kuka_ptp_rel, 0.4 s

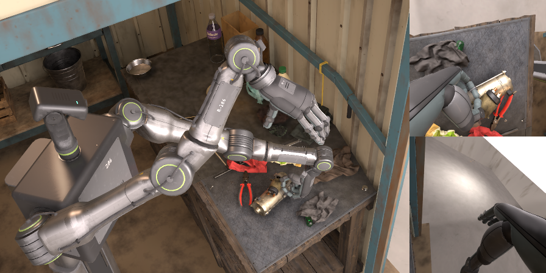R joints 118 1 39 12 -115 31, 703 97 842, 0 0 -100, 100 0 0, 114, tips 18 -13 147, 25 124 148, 5 125 149, -15 125 145, -33 123 122. L joints 47 29 25 21 -106 -32, 558 504 92, -90 13 -41, -37 28 89, 0, tips 21 -45 127, 22 -65 129, 8 -53 75, -12 -51 67, -26 -50 61. Torso joints 865. Camera 902 -801 1727, -32 64 -70, 94 33 -13

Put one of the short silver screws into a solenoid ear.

L: PTP_REL {A1 0.03, A2 -0.01, A3 -0.06, A4 -0.02, A5 0.03, A6 -0.01}
